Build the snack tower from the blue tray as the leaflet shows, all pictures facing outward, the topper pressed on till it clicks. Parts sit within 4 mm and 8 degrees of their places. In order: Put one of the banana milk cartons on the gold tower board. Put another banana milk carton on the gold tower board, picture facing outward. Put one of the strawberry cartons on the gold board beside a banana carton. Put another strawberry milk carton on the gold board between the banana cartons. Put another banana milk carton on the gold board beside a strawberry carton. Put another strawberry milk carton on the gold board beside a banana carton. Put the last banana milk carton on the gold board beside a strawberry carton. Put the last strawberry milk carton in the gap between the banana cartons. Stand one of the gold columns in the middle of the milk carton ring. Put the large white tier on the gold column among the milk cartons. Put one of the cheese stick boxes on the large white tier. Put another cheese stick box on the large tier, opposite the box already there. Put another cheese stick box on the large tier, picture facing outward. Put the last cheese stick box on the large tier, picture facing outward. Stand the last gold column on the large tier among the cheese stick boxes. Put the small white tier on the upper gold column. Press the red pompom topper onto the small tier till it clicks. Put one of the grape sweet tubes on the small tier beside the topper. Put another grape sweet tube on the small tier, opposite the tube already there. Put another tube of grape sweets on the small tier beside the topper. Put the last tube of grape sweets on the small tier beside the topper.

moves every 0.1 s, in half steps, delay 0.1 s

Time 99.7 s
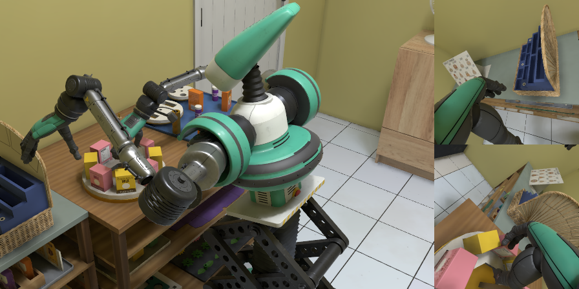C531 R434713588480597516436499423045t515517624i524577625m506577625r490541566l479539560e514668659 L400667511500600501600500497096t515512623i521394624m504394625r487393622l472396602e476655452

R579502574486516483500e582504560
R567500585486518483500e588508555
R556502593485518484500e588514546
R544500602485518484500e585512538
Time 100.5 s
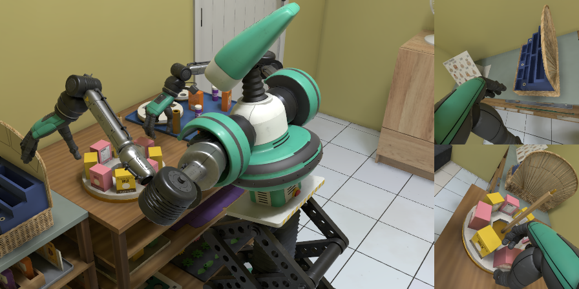C531 R456713625501600497419499441046t515516624i524577625m507578625r490541566l479539560e547672679 L400667511500600501600500497096t515512623i521394624m504394625r487393622l472396602e476655452

R508502611483518488500
R507502612485518490500
R507500612485516490500
R508500613483516491500
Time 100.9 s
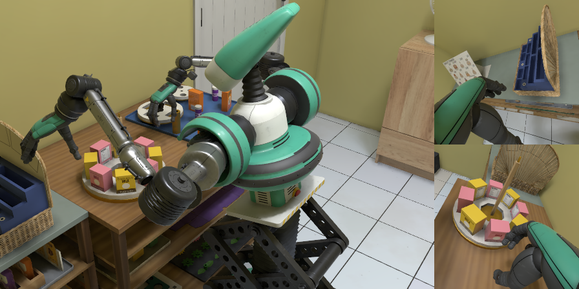C531 R457714647508598484412499452046t515516624i524577625m507578625r490541566l479539560e556675680 L400667511500600501600500497096t515512623i521394624m504394625r487393622l472396602e476655452

R511500611483518491500e507502502
R516502609483518491500e504500502
R520500605482518492500e503502500
R526502597483516494500e503502500
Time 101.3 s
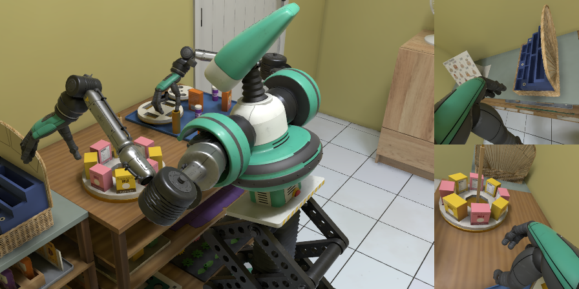C531 R460714670511595470407499463046t515516624i524577625m507578625r490541566l479539560e558676681 L400667511500600501600500497096t515512623i521394624m504394625r487393622l472396602e476655452

R525508578486512494500e501506499
R520524553490508495500e499512499
R512528527496506498500
hold
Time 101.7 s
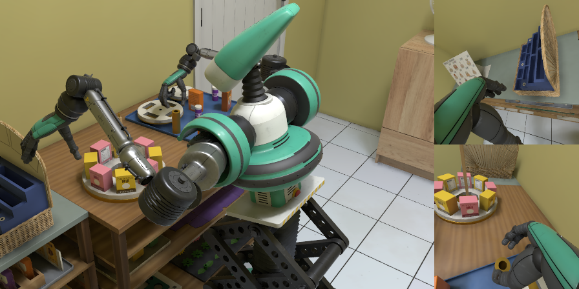C531 R464717684512591460404499470046t515516624i524577625m507578625r490541566l479539560e558678680 L400667511500600501600500497096t515512623i521394624m504394625r487393622l472396602e476655452

hold
hold
R500500500
hold
hold
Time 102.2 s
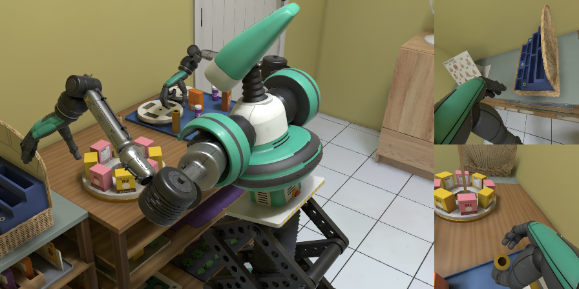C531 R465718684511591461404499471046t515516624i524577625m507578625r490541566l479539560e559679680 L400667511500600500600500497096t515512623i521394624m504394625r487393622l472396602e476655452

R500500500
hold
R499500501
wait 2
R501522499
R501542499
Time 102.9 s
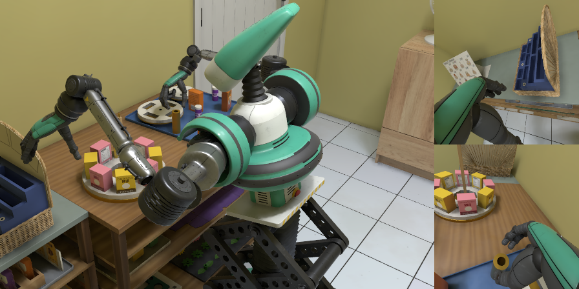C531 R464718685511591461404499471046t515516624i524577625m507578625r490541566l479539560e558679680 L400667511500600500600500497096t515512623i521394624m504394625r487393622l472396602e476655452

R501552499499500499500
R500540500
R500524500
hold
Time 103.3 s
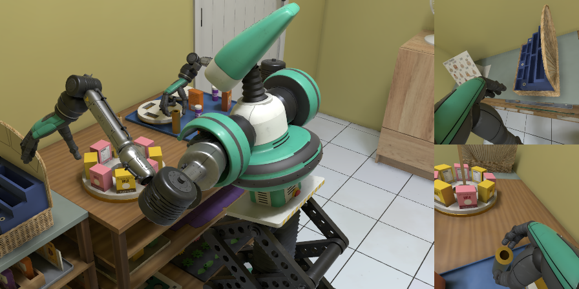C531 R465727684512591460404500471046t515516624i524577625m507578625r490541566l479539560e558682680 L400667511500600500600500497096t515512623i521394624m504394625r487393622l472396602e476655452

hold
Rt500503500i500497500m500497500
Rt500509500i500492500m500492500
Rt500512500i500488500m500488500
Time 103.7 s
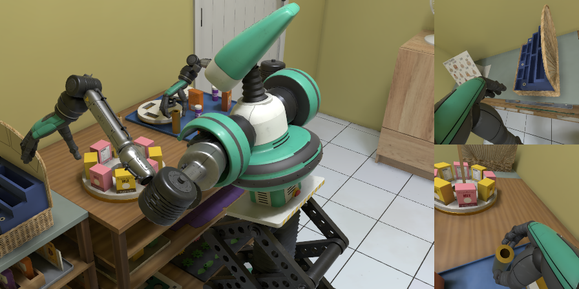C531 R465728685512591460404500471044t515517624i524576625m506576625r490541566l479539560e558683680 L400667511500600501600500497096t515512623i521394624m504394625r487393622l472396602e476655452

Rt500511500i500489500m500489500
Rt500503499i500498499m500498499
Rt501507498i499498499m500499499r500500498l500500498
Rt501513497i499497499m499497498r500500497l501500497
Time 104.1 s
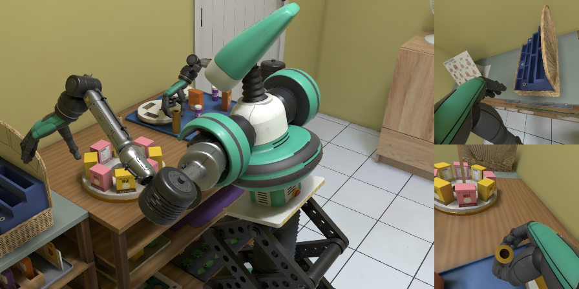C531 R464728685512591460404500471029t515524625i524568625m507568625r490541566l479539560e558683680 L400667511500600500600500497096t515512623i521394624m504394625r487393622l472396602e476655452

Rt501512497i499495499
R500496500i499493498m500493498r500500497l501501497
R500480500t501511497i499492498r500500497
R499458499l500500498
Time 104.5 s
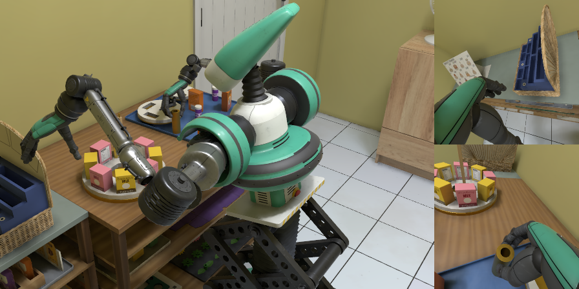C531 R464727685512591460404500471026t515527624i523568625m506568625r490541562l479540556e558683680 L400667511500600500600500497096t515512623i521394624m504394625r487393622l472396602e476655452

R495438489r500500497l500500498
R488426473e500470503
R477420453500502500500r500501497l500501498e497466503
R468420437
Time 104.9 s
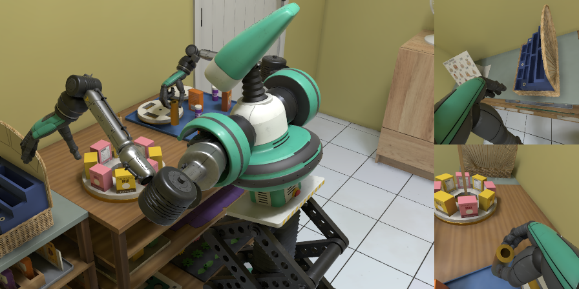C531 R463714681511591460404499471026t515526624i523568625m507568625r491540559l479540554e558679680 L400667511500600500600500497096t515512623i521394624m504394625r487393622l472396602e476655452

R462424425500502500500
R458428421r499501498l500501498
R458434418500502500500
R458436418499504501500e470470495
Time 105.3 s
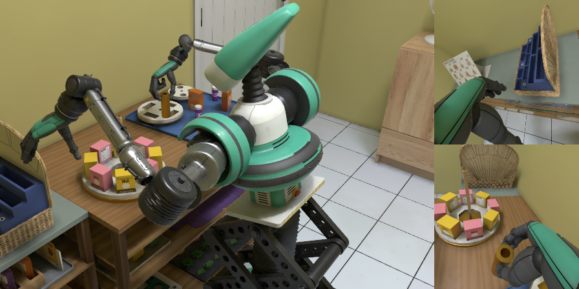C531 R455699666511591460404500473026t515526624i523568625m507568625r490542557l479541552e554673680 L400667511500600500600500497096t515512623i521394624m504394625r487393622l472396602e476655452

R458438415
R458440415500502500500
R457442414500502500500
R456440415500504500500
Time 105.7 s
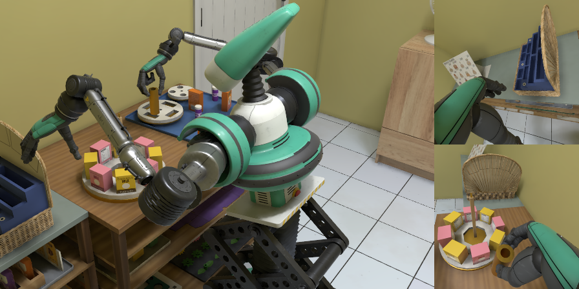C531 R447687648510591460403500475026t515526624i523568625m507568625r490542556l478541551e547667679 L400667511500600500600500497096t515512623i521394624m504394625r487393622l472396602e476655452

R456440415e451460477
R458440415499504501500
R458440415
R458438418500504500500
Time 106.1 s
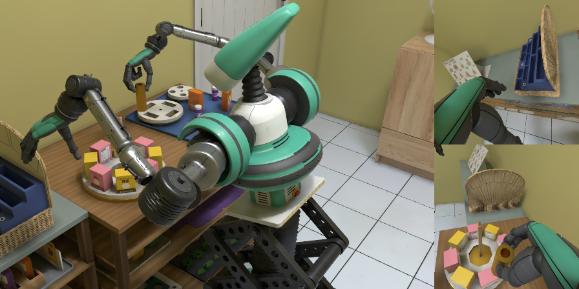C531 R438675631509591459403499477026t515526624i523568625m507568625r490542556l478541551e536660674 L400667511500600500600500497096t515512623i521394624m504394625r487393622l472396602e476655452

R458434418
R460436420e450456453
R461456421500502503500e455462455
R464480430500504503500e464474462
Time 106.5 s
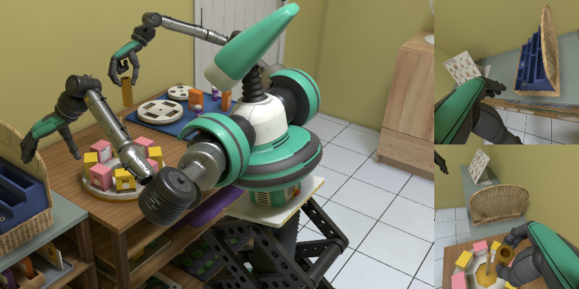C531 R429662614509591459402500478026t515526624i523568625m507568625r490542556l478541551e525652665 L400667511500600500600500497096t515512623i521394624m504394625r487393622l472396602e476655452

R473504448
R485518470
R493516487
hold
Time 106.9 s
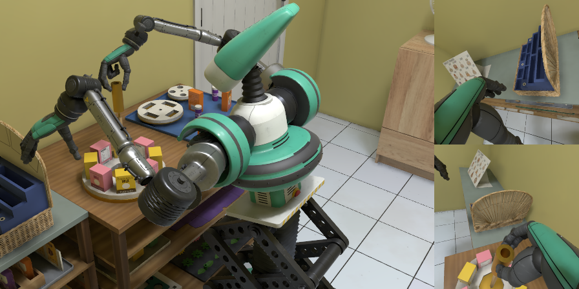C531 R425663604508591459402499480026t515526624i523567625m507568625r490542556l478541551e519649659 L400667511500600500600500497096t515512623i521394624m504394625r487393622l472396602e476655452

hold
hold
hold
R503504500503500500500
R503510500504500502500
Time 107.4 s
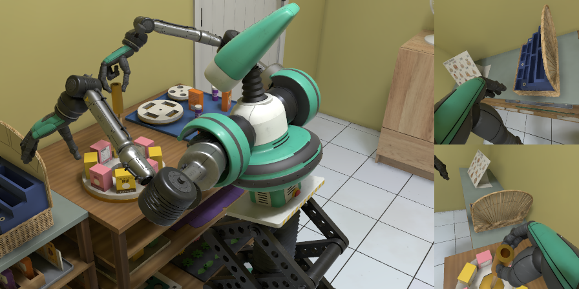C531 R424663604507591459402499480026t515526624i523567625m507568625r490542556l478541551e519649659 L400667511500600501600500497096t515512623i521394624m504394625r487393622l472396602e476655452

R503518500504500502500
R501522501
R500520500
R500514500
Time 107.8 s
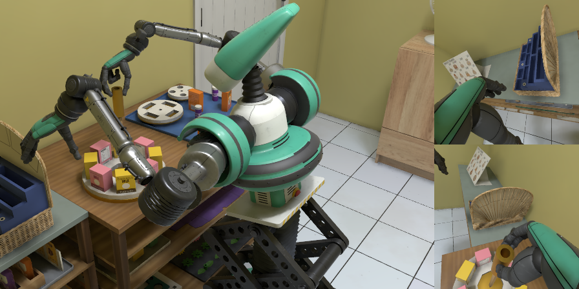C531 R425667604507592461402499480026t515526624i523567625m507568625r490542556l478541551e519650660 L400667511500600501600500497096t515512623i521394624m504394625r487393622l472396602e476655452

R501510499
R501510499
R500510500
R500508500
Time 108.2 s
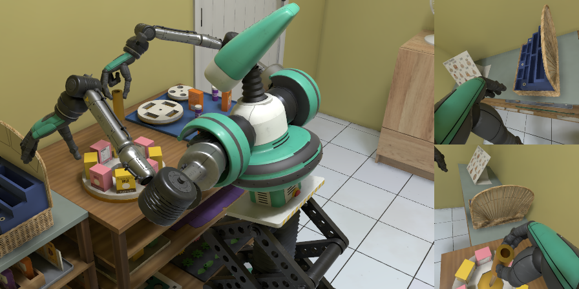C531 R425670604507592461402499480026t515526624i523567625m507568625r490542556l478541551e519651661 L400667511500600501600500497096t515512623i521394624m504394625r487393622l472396602e476655452

R500504500
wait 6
R501498499
hold
hold
hold
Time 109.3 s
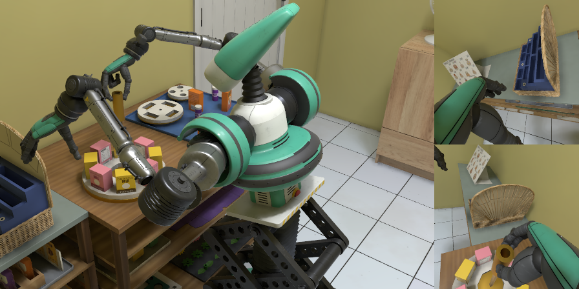C531 R425671604507592461402499480026t515526624i523567625m507568625r490542556l478541551e519652661 L400667511500600500600500497096t515512623i521394624m504394625r487393622l472396602e476655452

R500516500
R500534500
R503556500
R501568501e507524513
R500576500e505526511
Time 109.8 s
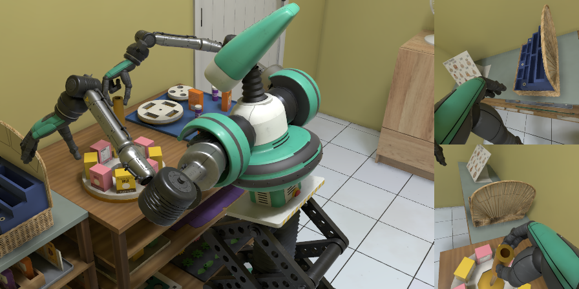C531 R425677604507592461402499480026t515526624i523568625m507568625r490542556l478541551e520655663 L400667511500600501600500497096t515512623i521394624m504394625r487393622l472396602e476655452

R500576500e504528510
R503578500e505532511
R503576500
R500578500
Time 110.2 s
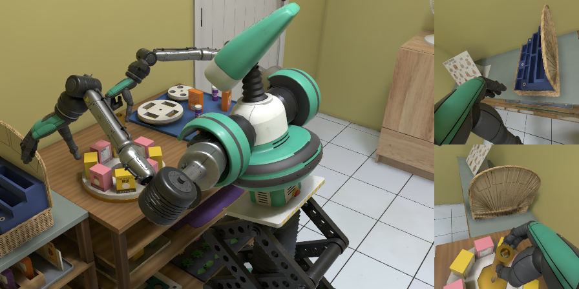C531 R425693604507592461402499480026t515526624i523567625m507568625r490542556l478541551e521661665 L400667511500600501600500497096t515512623i521394624m504394625r487393622l472396602e476655452

R500576500
R501576499
R501576499e501528501
R500576500
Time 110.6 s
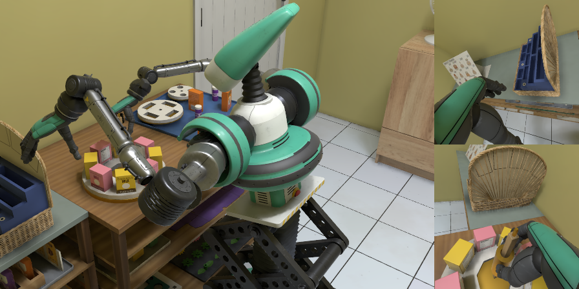C531 R425709604507592461402499480026t515526624i523567625m507568625r490542556l478541551e521668666 L400667511500600501600500497096t515512623i521394624m504394625r487393622l472396602e476655452

R500572500
R503558500
R503536500
R500516500
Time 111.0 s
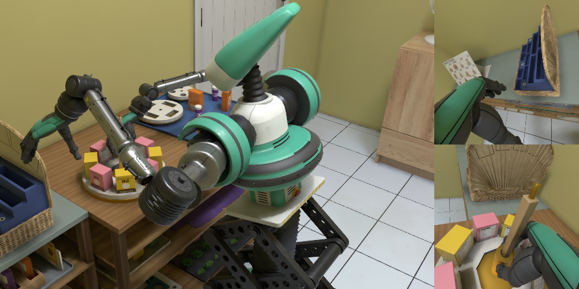C531 R425723604507592461402499480026t515526624i523567625m507568625r490542556l478541551e521674666 L400667511500600500600500497096t515512623i521394624m504394625r487393622l472396602e476655452

R500506500
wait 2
Rt500509498i500495499m499495498r500501500
Rt500503500i500498500m500498500
Rt500499500i500501500m500501500r500499500
Rt500499500i499501500m501502500r500499500
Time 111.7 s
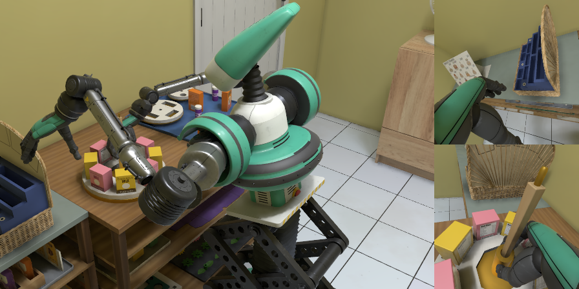C531 R425725604507592461402499480029t515525624i524569625m506569625r490542556l478541551e521676666 L400667511500600500600500497096t515512623i521394624m504394625r487393622l472396602e476655452

Rt500498500i500502500m500502500
Rt500498500i500503500m500503500
Rt500497500i500503500m500503500
Ri500503500m500503500r500500502l500499501
Rt500497500m500502500r500500504l500499503
Rr500499503l501497504
R501494501t500497500i500502500m500502500r500499506l501499505
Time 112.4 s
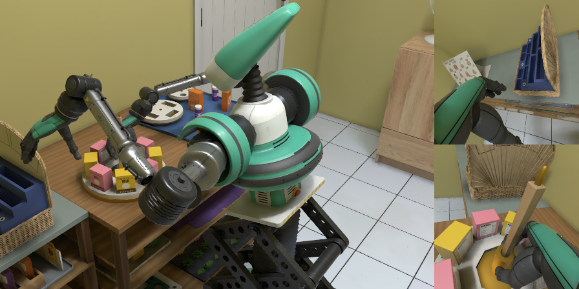C531 R425726604507592461402499480036t515521624i524573625m507573625r490541558l478541552e521676666 L400667511500600500600500497096t515512623i521394624m504394625r487393622l472396602e476655452

R500472506t500492500i500508500m500508500
R500450517500504500500t500487500i500513500m500513500r500500504l500500503
R496448545503508500500t500483500i500517500m500516500r500500502e514470512
R495460576503514500500t500482500i500517500m500517500r500500502l500500502e525474518
